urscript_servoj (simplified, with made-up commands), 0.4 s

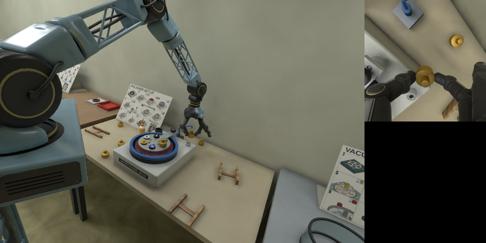R joints -38 59 -21 85 26 38 27, 766 307 128, 5 -2 -100, 93 -36 5, 33, tips 0 -30 175, 30 105 173, 0 26 177, -30 106 171. Torso joints 647. Base. Camera 162 -456 630, 52 75 -41, 85 -51 13
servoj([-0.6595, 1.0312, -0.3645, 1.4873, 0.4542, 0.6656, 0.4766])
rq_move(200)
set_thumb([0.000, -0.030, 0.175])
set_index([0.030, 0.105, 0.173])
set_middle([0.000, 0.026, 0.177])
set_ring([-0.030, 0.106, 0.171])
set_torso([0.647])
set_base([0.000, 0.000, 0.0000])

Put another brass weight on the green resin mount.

servoj([-0.6890, 0.8349, -0.3023, 1.7908, 0.3864, 0.5403, 0.2988])
rq_move(225)
set_thumb([0.000, -0.013, 0.170])
set_index([0.030, 0.108, 0.170])
set_middle([0.000, 0.001, 0.167])
set_ring([-0.030, 0.098, 0.175])
set_base([0.000, 0.000, -0.0001])
